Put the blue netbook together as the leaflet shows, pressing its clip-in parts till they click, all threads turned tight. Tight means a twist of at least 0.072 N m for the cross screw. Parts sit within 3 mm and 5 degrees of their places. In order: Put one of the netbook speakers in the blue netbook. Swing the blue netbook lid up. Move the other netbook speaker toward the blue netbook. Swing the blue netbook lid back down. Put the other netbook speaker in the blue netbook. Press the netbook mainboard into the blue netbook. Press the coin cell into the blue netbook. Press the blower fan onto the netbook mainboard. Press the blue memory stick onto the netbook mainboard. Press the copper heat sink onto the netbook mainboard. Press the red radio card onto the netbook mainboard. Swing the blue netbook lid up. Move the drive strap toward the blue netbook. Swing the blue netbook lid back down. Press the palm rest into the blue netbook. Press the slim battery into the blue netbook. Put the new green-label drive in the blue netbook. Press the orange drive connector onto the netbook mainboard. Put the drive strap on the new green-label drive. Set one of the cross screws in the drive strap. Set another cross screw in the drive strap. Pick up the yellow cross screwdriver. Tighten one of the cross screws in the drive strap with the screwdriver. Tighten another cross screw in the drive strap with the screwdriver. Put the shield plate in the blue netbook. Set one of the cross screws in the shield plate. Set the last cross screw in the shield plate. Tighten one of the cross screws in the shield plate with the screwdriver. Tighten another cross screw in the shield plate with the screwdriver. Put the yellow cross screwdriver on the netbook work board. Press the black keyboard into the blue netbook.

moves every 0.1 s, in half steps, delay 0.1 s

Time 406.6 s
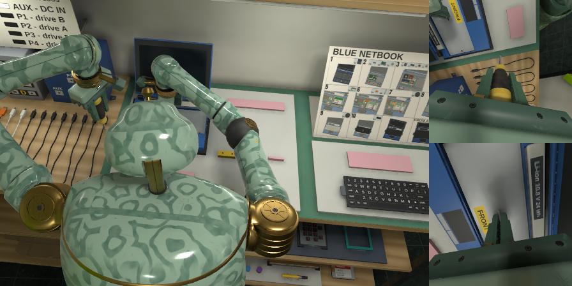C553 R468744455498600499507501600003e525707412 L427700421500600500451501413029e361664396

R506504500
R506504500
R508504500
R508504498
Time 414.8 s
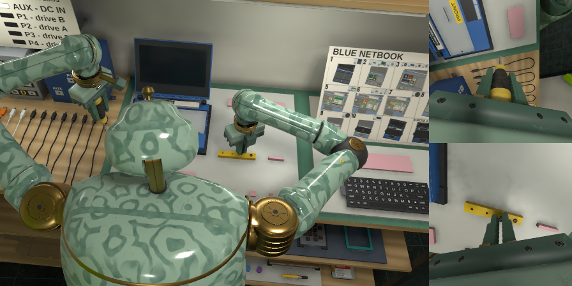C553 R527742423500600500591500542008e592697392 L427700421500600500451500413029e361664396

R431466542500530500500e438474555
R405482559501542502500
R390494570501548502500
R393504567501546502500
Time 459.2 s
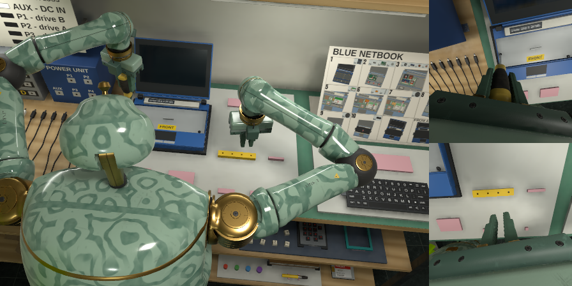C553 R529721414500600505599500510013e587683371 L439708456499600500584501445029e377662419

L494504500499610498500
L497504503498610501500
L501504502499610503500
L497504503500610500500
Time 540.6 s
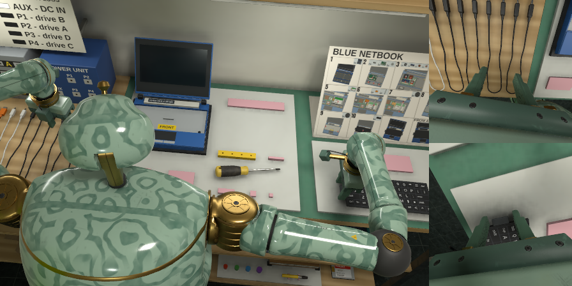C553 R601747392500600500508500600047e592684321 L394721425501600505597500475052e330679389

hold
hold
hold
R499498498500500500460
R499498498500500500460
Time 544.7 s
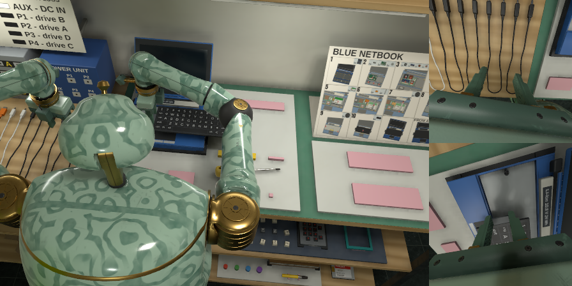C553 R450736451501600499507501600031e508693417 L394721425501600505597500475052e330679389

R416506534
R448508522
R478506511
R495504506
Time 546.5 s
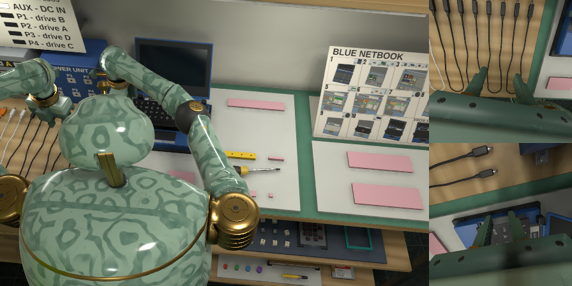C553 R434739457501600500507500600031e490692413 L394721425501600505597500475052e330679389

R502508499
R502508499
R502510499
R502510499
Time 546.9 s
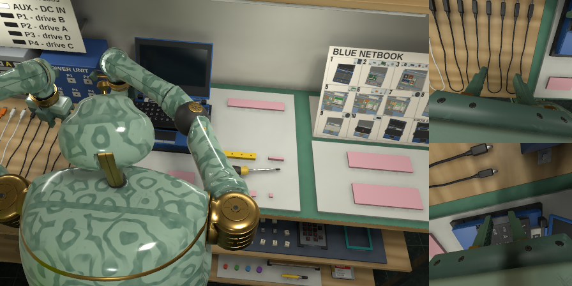C553 R434741457501600500507500600031e490693413 L394721425501600505597500475052e330679389

R499508498
R502508499
R501510497
R502512499
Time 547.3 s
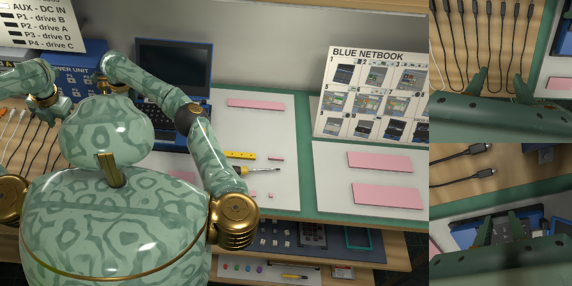C553 R434742457502600500507500600031e490694413 L394721425501600505597500475052e330679389

R500498500
hold
hold
hold
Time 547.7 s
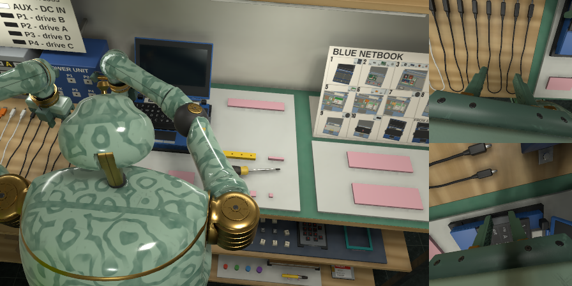C553 R434742457502600500507500600031e489694413 L394721425501600505597500475052e330679389

hold
hold
R501500497500500500510
R501500497500500500507
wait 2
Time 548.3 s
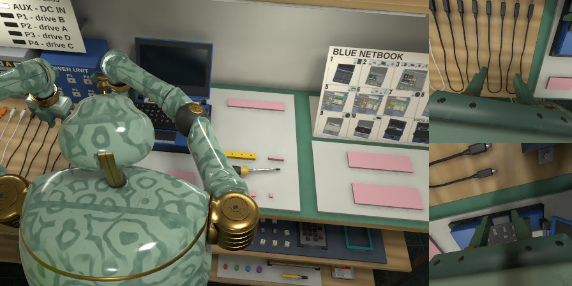C553 R434742457501600500507500600038e490694413 L394721425501600505597500475052e330679389

R500496500
R500492500
R501486497
R501484497
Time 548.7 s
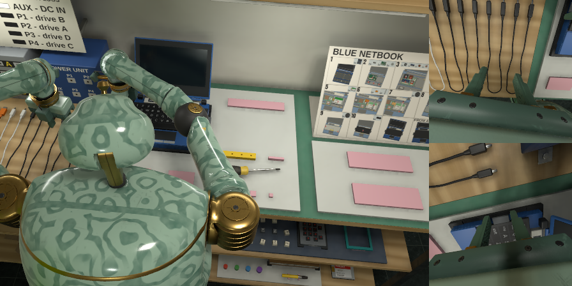C553 R434741457502600500507500600038e490694413 L394721425501600505597500475052e330679389

R506486498
R518492498
R537496497
R563500495501500502500
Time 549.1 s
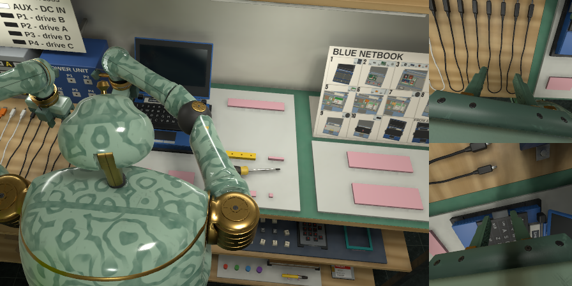C553 R436739457502600500507500600038e492693414 L394721425501600505597500475052e330679389

R582500493
R592500492
R591500490
R589500491498502501500
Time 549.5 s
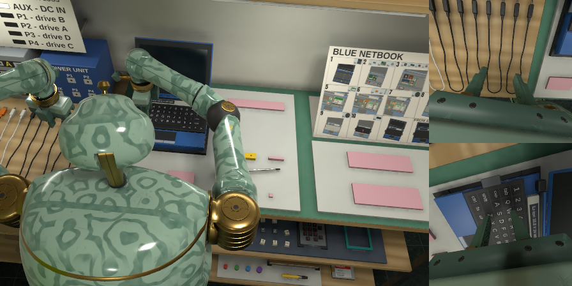C553 R453739456500600501507499600038e511695417 L394721425501600505597500475052e330679389

R577498493
R555498495498500501500
R530498497
R512500498
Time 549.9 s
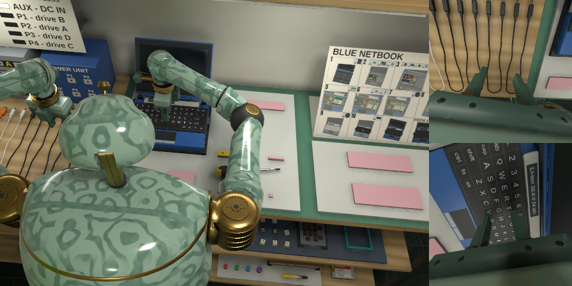C553 R468739455499600500507500600038e528696416 L394721425501600505597500475052e330679389

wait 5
R499498498
hold
hold
R500498500500500500462
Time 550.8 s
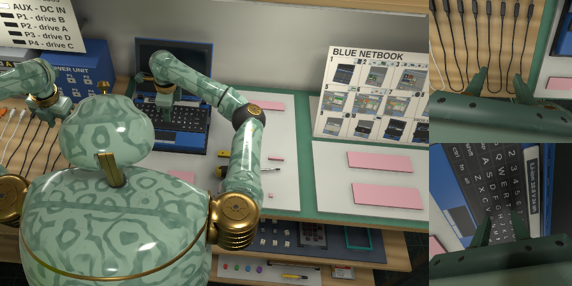C553 R468739455500600500507500600038e528696416 L394721425501600505597500475052e330679389

hold
hold
hold
hold
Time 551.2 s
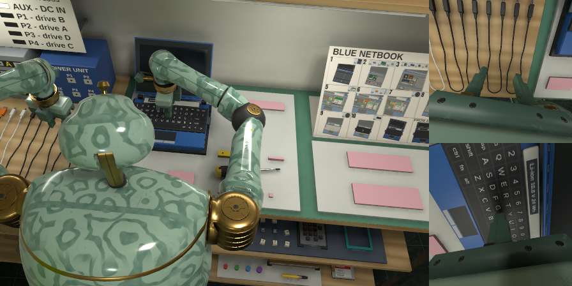C553 R468739455500600500507500600000e528696416 L394721425501600505597500475052e330679389

R500502500
R500504500
R500508500
R500510500
R499510498
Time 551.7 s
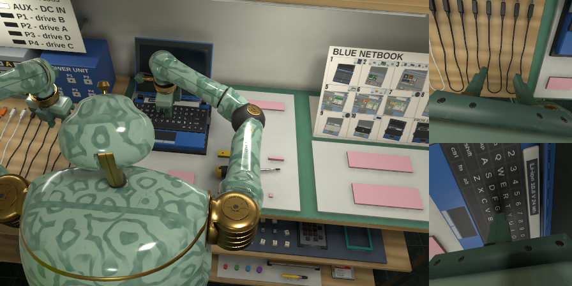C553 R468740455500600500507500600000e528697416 L394721425501600505597500475052e330679389

R499510498
R499514498
R499520498
R499524498
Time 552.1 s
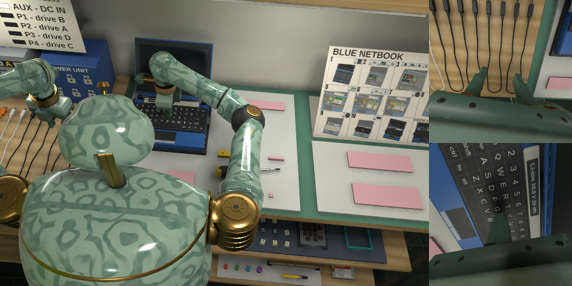C553 R468741455500600501507499600000e528698416 L394721425501600505597500475052e330679389

R501528497
R500500500500500500500
hold
hold
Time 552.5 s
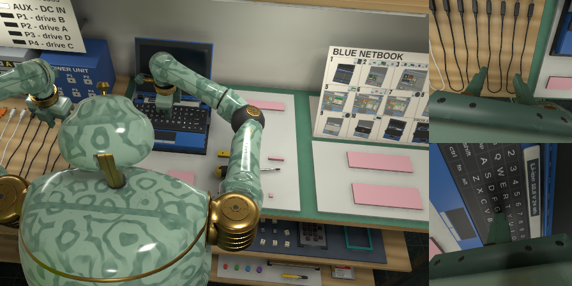C553 R468741455500600500507499600000e528697416 L394721425501600505597500475052e330679389

hold
hold
hold
R501496497
R501494496
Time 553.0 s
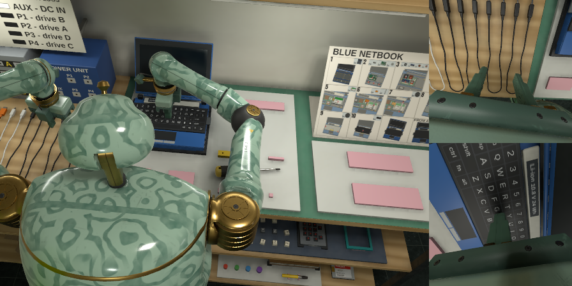C553 R468741455500600501507499600000e528697416 L394721425501600505597500475052e330679389

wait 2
R500498500
hold
R500496500500500500540
R500490500500500500540
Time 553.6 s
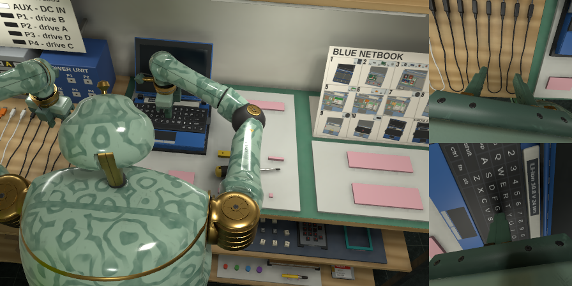C553 R468740455500600501507499600000e528697416 L394721425501600505597500475052e330679389

R503482497500500500540
R517468488500500500523
R534458475
R562458458
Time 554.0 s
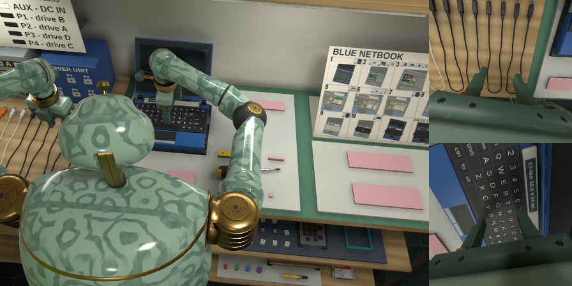C553 R469737454500600500507500600060e530694416 L394721425501600505597500475052e330679389

R587462442
R601466433
R603470428
R605470427e602482439
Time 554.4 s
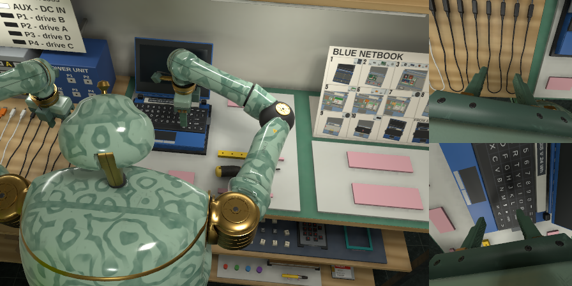C553 R488728442500600501507499600060e554687407 L394721425501600505597500475052e330679389

R605470427e599484429
R605470427e595482420
R603470428e586484414
R602470431
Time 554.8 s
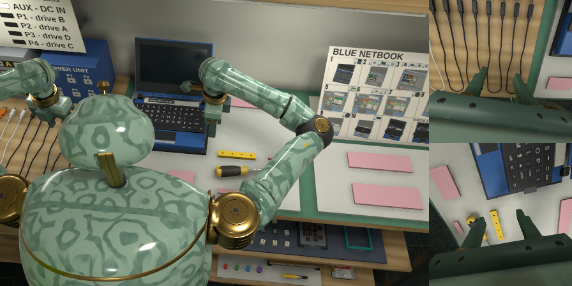C553 R510721427499600501507499600060e575684391 L394721425501600505597500475052e330679389

R595474435
R571480451
R546486467
R522494483
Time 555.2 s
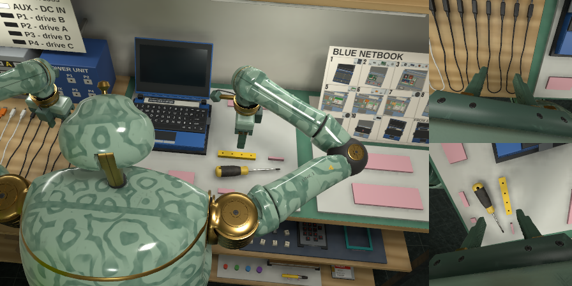C553 R527717415499600501507499600060e585682375 L394721425501600505597500475052e330679389

hold
hold
R500498500
hold
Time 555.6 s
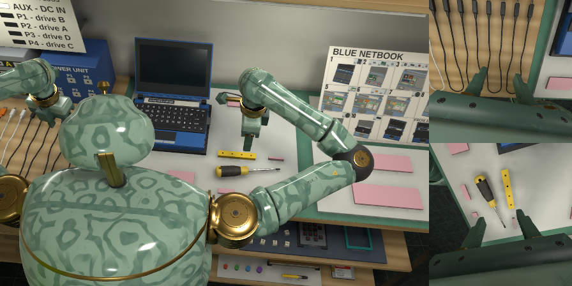C553 R529716414500600500507500600060e586682374 L394721425501600505597500475052e330679389

hold
hold
hold
hold
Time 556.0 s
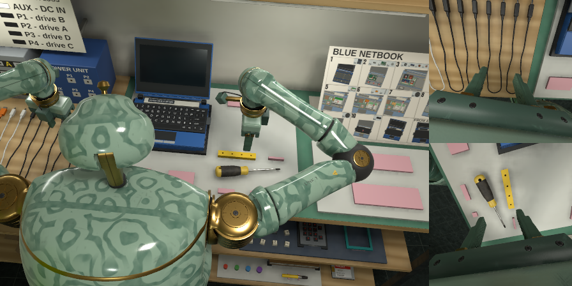C553 R529716414500600500507500600060e586682374 L394721425501600505597500475052e330679389

hold
hold
hold
hold
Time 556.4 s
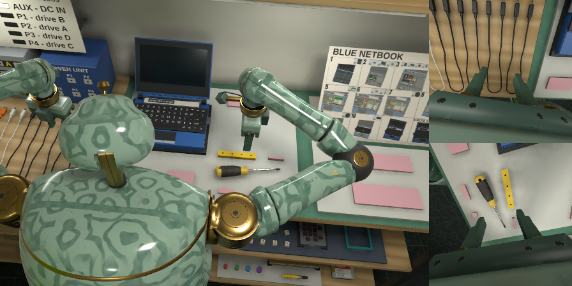C553 R529716414500600500507500600060e586682374 L394721425501600505597500475052e330679389

done
